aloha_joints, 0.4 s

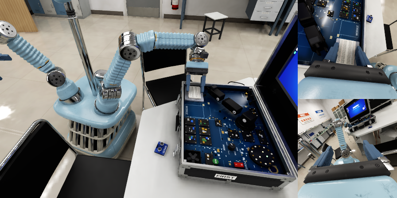R joints 40 9 52 96 58 97 99, 359 -68 235, -40 91 -7, 88 37 -29, 94. L joints 43 4 -78 79 61 98 73, 72 684 102, 73 17 -66, 22 -98 0, 53. Torso joints 183. Camera 695 712 602, -67 -28 -68, -36 93 -2
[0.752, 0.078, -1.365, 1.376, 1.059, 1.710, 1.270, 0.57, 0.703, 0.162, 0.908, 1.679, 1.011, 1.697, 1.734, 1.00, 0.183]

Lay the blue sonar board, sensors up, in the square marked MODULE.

[0.729, 0.062, -1.365, 1.381, 1.033, 1.688, 1.276, 0.73, 0.702, 0.165, 0.908, 1.674, 1.010, 1.696, 1.738, 1.00, 0.183]
